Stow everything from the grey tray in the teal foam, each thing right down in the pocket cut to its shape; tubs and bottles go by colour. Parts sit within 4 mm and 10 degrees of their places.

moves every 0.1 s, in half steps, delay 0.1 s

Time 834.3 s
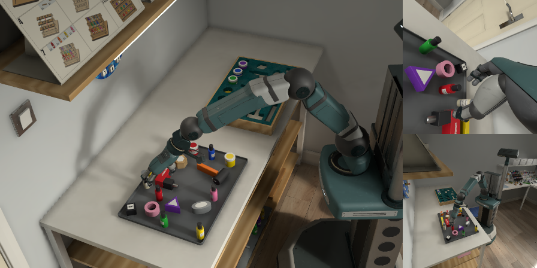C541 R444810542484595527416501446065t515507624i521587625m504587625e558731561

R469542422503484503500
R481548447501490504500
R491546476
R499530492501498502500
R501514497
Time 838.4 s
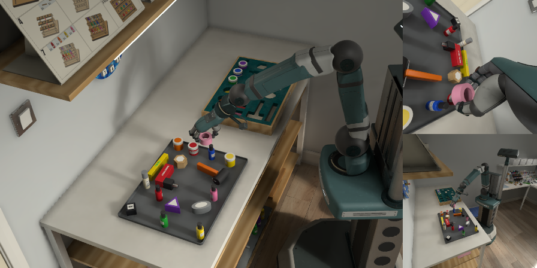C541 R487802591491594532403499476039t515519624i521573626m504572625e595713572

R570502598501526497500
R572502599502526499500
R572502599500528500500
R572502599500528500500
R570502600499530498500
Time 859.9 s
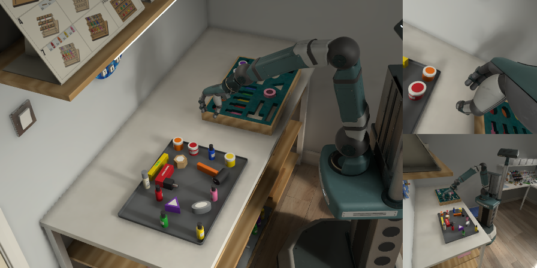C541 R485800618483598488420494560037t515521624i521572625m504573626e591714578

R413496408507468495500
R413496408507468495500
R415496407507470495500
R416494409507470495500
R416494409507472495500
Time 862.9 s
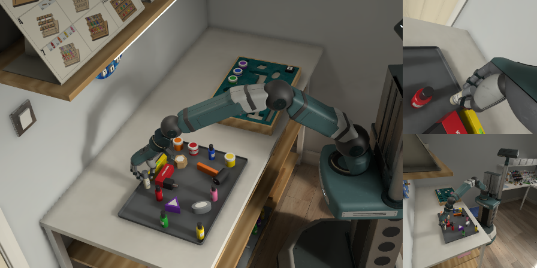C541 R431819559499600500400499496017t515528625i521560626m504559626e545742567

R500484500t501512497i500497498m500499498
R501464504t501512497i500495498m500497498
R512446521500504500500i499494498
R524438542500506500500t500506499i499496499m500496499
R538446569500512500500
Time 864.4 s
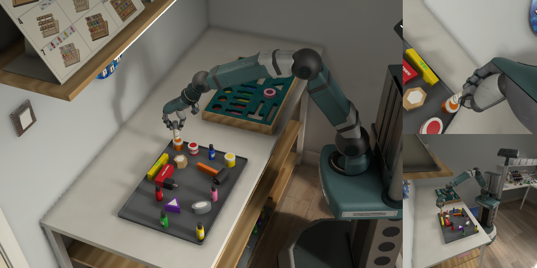C541 R460802611499600500404499529014t515531624i521560625m504560625e570723583

R559494608499522498500t500507498i499496499m500497499
R559494608499522498500t500508498m500496499
R559496608502522499500t500509497i500494498
R559496608502522499500
R561494608500522500500
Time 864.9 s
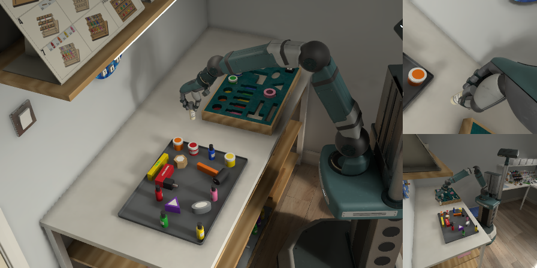C541 R475801638499600500412500548015t515531624i521560625m504560626e577721589

R559496608500522500500
R561494608500522500500
R561494608500522500500
R561494608500522500500
R560496606502520499500
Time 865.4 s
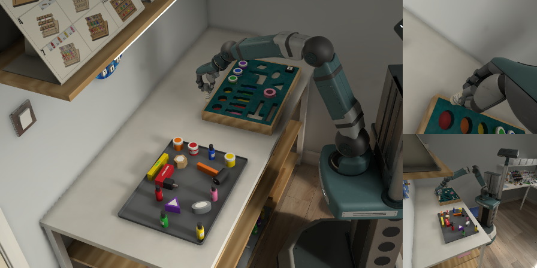C541 R489800665499600499423500564014t515531624i521560625m504560626e580722597

R561496608502520499500
R561496608499520498500
R561496608499520498500
R560496606500520500500
R562494605503520501500
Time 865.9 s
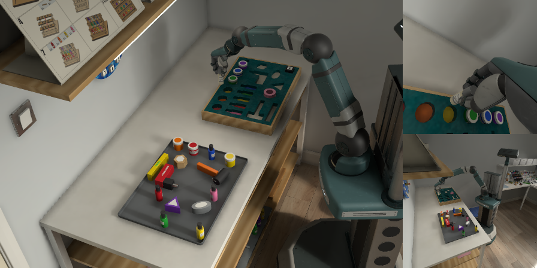C541 R504799692500600499436501577014t515531624i521560625m504560626e581726608

R562494605502518499500
R560494606500518500500
R560496606500518500500
R560496606502516499500t501508498i499495498
R561498603502516499500t501507498i499496498
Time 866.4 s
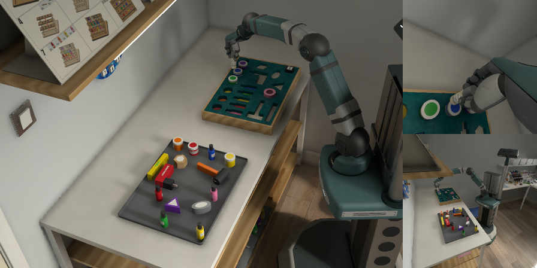C541 R519798718500600499450501587014t515531624i521560625m504560626e581735622

R558504600500516500500t501508498
R550520586500514500500t500510498i500495499m501496498
R541536570502510499500t500509498
R523542540t500507498i500496499m501497498
R512538517
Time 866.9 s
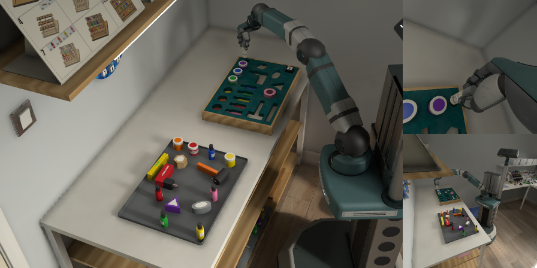C541 R531802740500600499460501592015t516531624i521560625m504560625e582749635

R503524503
hold
hold
hold
R499500498501502502500
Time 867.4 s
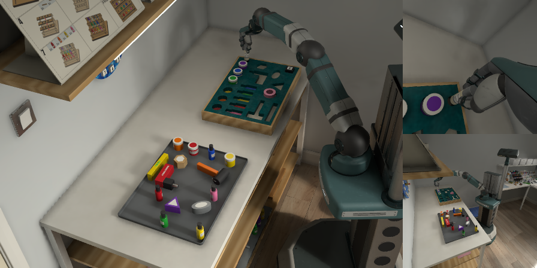C541 R532806741500600499460501592015t516530624i521560625m505560625e582750635

R501504497
R501506497499504503500
R499508498499504503500
R499510498
R499512498
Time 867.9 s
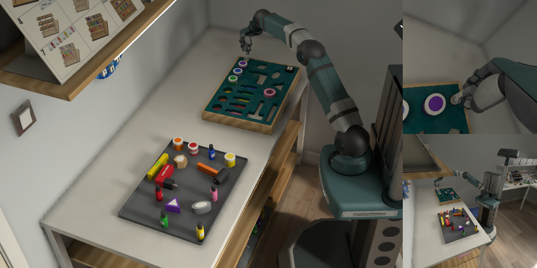C541 R532808741498600499462500593015t516530624i521560625m505560625e583749635

R500512500
R500512500
R500512500
R500512500
R500512500
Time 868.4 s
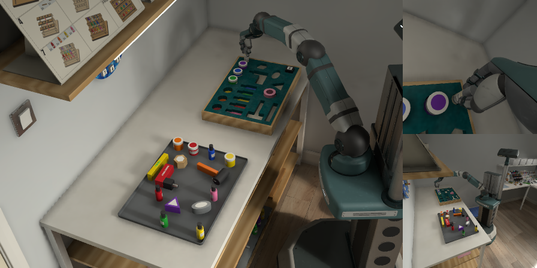C541 R532811741498600499462500593015t516530624i521560625m505560625e582749635

R500512500
R500510500
R500510500
R500510500t500506499i500497499m500498499
Rt500502500i500499500m500499500
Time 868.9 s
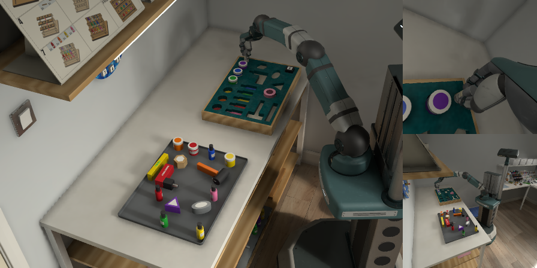C541 R532814741498600499462500593015t516530624i521560625m505560625e582750636

R500500500t500499500i500501500m500501500
Rt500497500i500503500m500503500
Rt500495500i500505500m500505500
Rt500493500i500509500m500510500
Rt500496500i500507500m500507500
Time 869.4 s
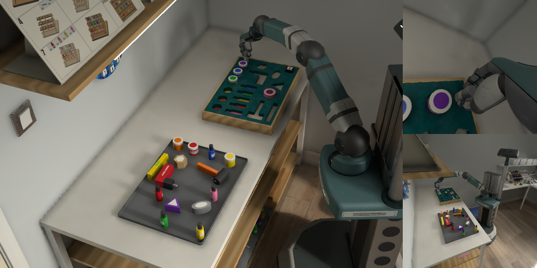C541 R532814741498600499462500593026t515525624i521566625m505566625e582750636

hold
hold
hold
hold
hold
R500482500
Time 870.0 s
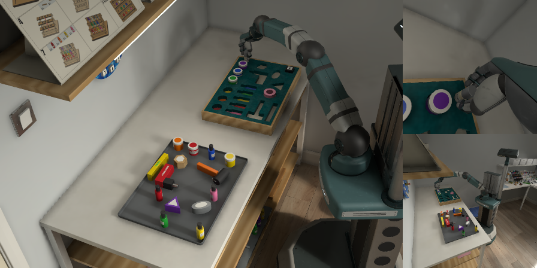C541 R532814741498600499462500593032t515523624i521570625m504570625e582750636

R501464497
R508448482
R517444464
R530454436
R541474413
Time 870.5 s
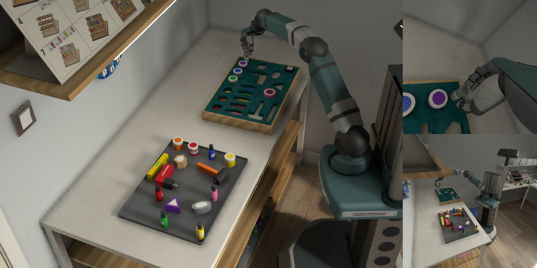C541 R535803734498600499462500593032t515523624i521570625m504570625e586739628

R548492397
R547502396
R544506405
R538506418
R527500441
